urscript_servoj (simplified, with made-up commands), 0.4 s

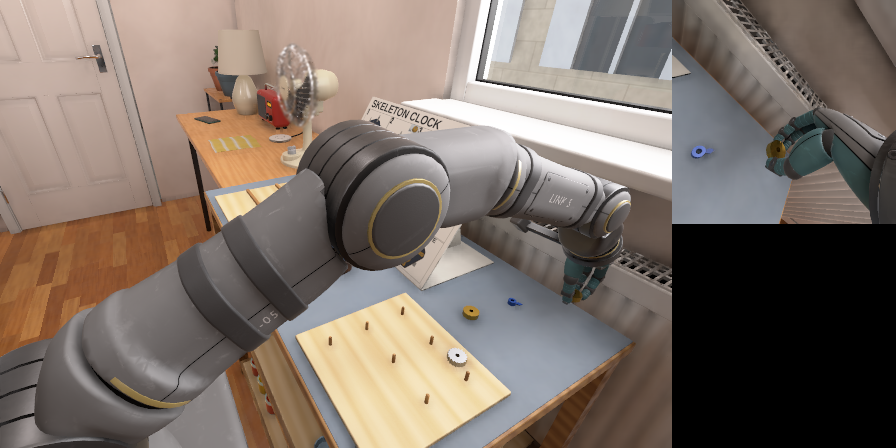R joints 2 53 1 58 0 33 -2, 697 0 58, 0 -1 -100, 100 1 0, 19, tips 13 22 104, 21 55 105, 6 54 105. Torso joints 449. Base. Camera 158 -196 428, 41 76 -50, 88 -47 1
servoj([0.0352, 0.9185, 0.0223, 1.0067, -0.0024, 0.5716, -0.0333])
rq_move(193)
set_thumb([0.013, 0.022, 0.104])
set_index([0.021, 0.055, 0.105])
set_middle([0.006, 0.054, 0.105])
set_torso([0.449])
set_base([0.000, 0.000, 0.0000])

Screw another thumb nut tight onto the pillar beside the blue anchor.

servoj([0.0136, 0.8164, 0.0176, 1.0343, -0.0078, 0.6470, -0.0174])
rq_move(240)
set_thumb([0.014, 0.027, 0.103])
set_index([0.020, 0.052, 0.105])
set_middle([0.006, 0.052, 0.105])
